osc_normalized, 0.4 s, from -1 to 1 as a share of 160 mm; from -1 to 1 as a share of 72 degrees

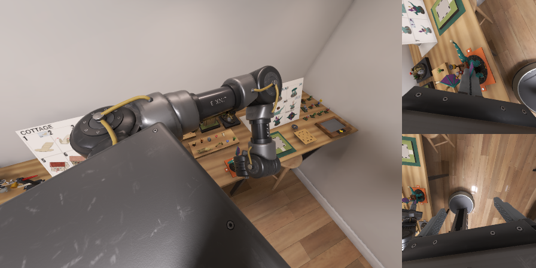R 513 -280 449, 0 0 -100, 0 -100 0, 110. L 466 143 129, 55 13 -83, -70 -46 -54, 1. Base. Head 50 53. Camera 98 57 760, 39 47 -80, 77 -64 0

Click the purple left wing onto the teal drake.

[0.000, 0.000, 0.000, 0.000, 0.000, 0.000, -1.00, 0.005, 0.011, -0.062, 0.000, 0.000, 0.000, 1.00, -0.001, 0.000, 0.001, 0.000, 0.000]
